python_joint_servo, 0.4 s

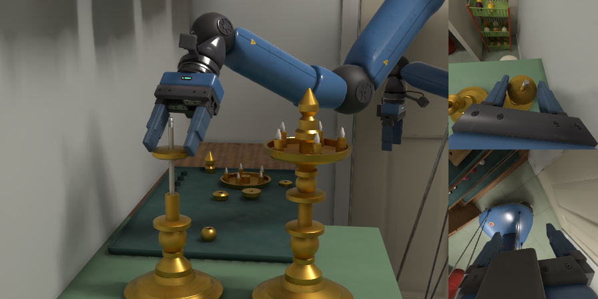R joints 0 -26 132 0 -106 0, 272 -215 843, 0 0 -100, 0 -100 0, 94. L joints 58 34 83 -27 -80 -146, 348 821 1029, -8 70 -71, 99 11 0, 59. Torso joints 693. Base. Camera -180 1589 1230, 48 -85 -22, -87 -49 0
right.servo_j([-0.001, -0.448, 2.299, 0.000, -1.851, 0.001])
right.gripper.move(0.094)
left.servo_j([1.004, 0.589, 1.454, -0.468, -1.402, -2.541])
left.gripper.move(0.059)
torso.move(0.693)
base.move(0.000, 0.000, 0.000)

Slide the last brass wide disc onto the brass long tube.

right.servo_j([0.001, -0.449, 2.299, 0.001, -1.850, -0.001])
left.servo_j([1.004, 0.540, 1.366, -0.482, -1.279, -2.477])
left.gripper.move(0.048)
